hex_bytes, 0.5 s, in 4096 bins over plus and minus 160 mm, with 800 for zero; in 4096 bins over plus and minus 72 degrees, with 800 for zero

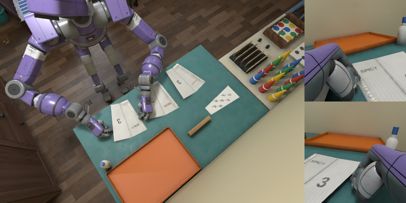R -230 1008 215, 58 81 4, 45 -28 -85, 0, tips 21 44 80, 17 48 125, 6 44 75, -10 40 66. L -65 1009 287, -36 81 -46, -44 29 85, 0, tips 21 -44 80, 17 -47 124, 7 -44 74, -10 -40 66. Base. Camera 1021, 1 93 36, 100 -1 0

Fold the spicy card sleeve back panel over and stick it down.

99E87D78C800800800FFF800800800800800800800800800800800800800800800800800800FFF8008008008007F180B800800800800800800800800800
